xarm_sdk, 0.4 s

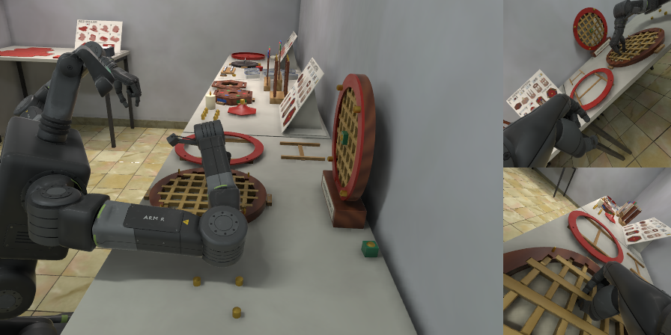R 528 -5 26, 3 4 -100, 51 86 5, 2, tips 15 34 124, 16 57 126, 7 45 62, -10 43 57, -22 40 53. L 399 474 154, 13 -11 -99, -76 63 -17, 15, tips 15 -26 124, 15 -69 125, 6 -43 74, -10 -40 66, -22 -39 59. Base. Camera 152 -955 547, 43 80 -42, 89 -46 4
right.set_servo_cartesian([528.4, -5.2, 26.2, 177.1, 0.5, 149.5])
right.set_gripper_position(22)
right.move_thumb(15.4, 33.6, 124.4)
right.move_index(15.9, 56.9, 125.9)
right.move_middle(6.8, 45.1, 62.5)
right.move_ring(-10.5, 42.8, 56.6)
right.move_little(-21.6, 40.0, 53.0)
left.set_servo_cartesian([398.6, 474.3, 153.9, -170.2, -0.1, -129.5])
left.set_gripper_position(136)
left.move_thumb(15.3, -25.6, 124.5)
left.move_index(15.1, -68.7, 125.3)
left.move_middle(6.0, -43.2, 74.3)
left.move_ring(-10.1, -40.4, 65.9)
left.move_little(-21.7, -38.9, 59.5)
base.move(0.0, 0.0, 0.0)

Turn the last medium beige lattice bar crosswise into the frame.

right.set_servo_cartesian([528.4, -5.0, 25.2, 177.2, 0.5, 149.5])
right.set_gripper_position(66)
right.move_thumb(15.5, 29.5, 124.5)
right.move_index(15.9, 60.7, 125.0)
right.move_middle(6.7, 45.2, 63.1)
right.move_ring(-10.7, 43.1, 56.1)
right.move_little(-20.3, 39.9, 52.9)
left.set_servo_cartesian([398.7, 474.2, 154.1, -170.2, -0.2, -129.5])
left.set_gripper_position(137)
left.move_thumb(15.3, -25.3, 124.5)
left.move_index(14.9, -68.3, 125.2)
left.move_middle(6.0, -43.4, 74.7)
left.move_ring(-10.1, -40.4, 65.8)
left.move_little(-21.0, -39.1, 58.6)
base.move(0.1, 0.1, 0.0)
